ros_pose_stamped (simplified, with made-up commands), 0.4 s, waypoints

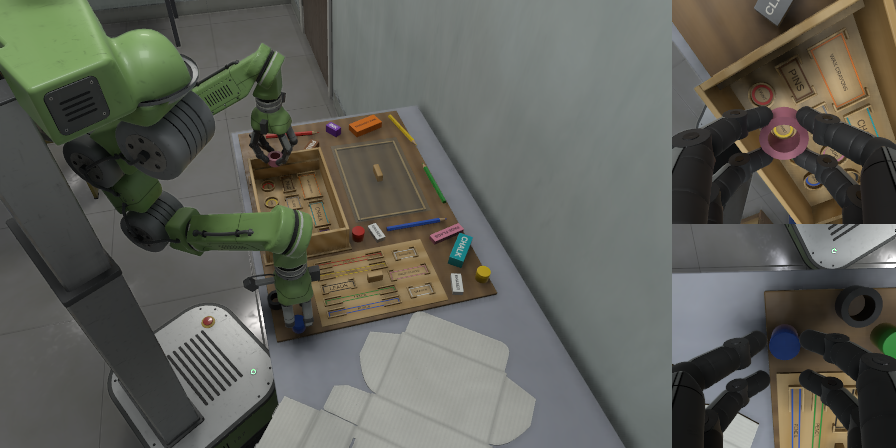R 161 -373 74, 0 0 -100, 50 87 0, 25, tips 18 -20 147, 18 20 147, -18 20 147, -18 -20 147. L 403 -18 136, 0 1 -100, 50 -87 -1, 17, tips 19 16 146, 18 -17 146, -18 -16 145, -18 16 146. Base. Camera -163 -830 964, 46 48 -74, 72 -69 0
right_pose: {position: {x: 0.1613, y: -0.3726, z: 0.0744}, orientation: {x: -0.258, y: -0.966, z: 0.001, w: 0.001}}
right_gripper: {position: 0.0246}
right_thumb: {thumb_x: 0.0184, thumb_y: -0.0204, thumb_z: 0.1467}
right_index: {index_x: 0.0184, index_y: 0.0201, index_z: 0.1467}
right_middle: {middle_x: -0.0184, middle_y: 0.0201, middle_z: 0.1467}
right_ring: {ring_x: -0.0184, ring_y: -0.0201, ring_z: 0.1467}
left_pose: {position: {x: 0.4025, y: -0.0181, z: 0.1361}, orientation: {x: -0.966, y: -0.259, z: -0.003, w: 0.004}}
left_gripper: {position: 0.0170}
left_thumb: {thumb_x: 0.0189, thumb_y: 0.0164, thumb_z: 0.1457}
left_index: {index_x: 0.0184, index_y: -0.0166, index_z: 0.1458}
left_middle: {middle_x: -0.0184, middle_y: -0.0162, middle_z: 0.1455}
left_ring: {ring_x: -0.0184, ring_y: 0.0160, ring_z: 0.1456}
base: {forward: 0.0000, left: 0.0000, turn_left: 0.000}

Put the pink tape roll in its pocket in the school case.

right_pose: {position: {x: 0.1613, y: -0.3729, z: 0.0744}, orientation: {x: -0.258, y: -0.966, z: 0.001, w: 0.001}}
right_gripper: {position: 0.0249}
right_thumb: {thumb_x: 0.0184, thumb_y: -0.0205, thumb_z: 0.1467}
right_index: {index_x: 0.0184, index_y: 0.0205, index_z: 0.1468}
right_middle: {middle_x: -0.0184, middle_y: 0.0205, middle_z: 0.1468}
right_ring: {ring_x: -0.0184, ring_y: -0.0204, ring_z: 0.1468}
left_pose: {position: {x: 0.3718, y: -0.1102, z: 0.1125}, orientation: {x: -0.966, y: -0.259, z: -0.001, w: 0.001}}
left_gripper: {position: 0.0027}
left_thumb: {thumb_x: 0.0179, thumb_y: 0.0135, thumb_z: 0.1447}
left_index: {index_x: 0.0184, index_y: -0.0123, index_z: 0.1439}
left_middle: {middle_x: -0.0184, middle_y: -0.0125, middle_z: 0.1447}
left_ring: {ring_x: -0.0184, ring_y: 0.0119, ring_z: 0.1439}
